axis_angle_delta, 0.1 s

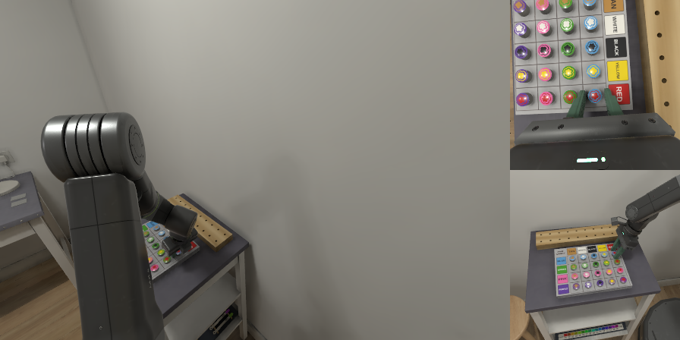R 464 -277 36, 40 1 -91, 1 -100 0, 35. Camera -108 -69 685, 58 -65 -49, -75 -67 0

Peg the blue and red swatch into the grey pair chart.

position: 0.0 0.0 0.2; rotation: -0.79 0.19 0.58 0.1
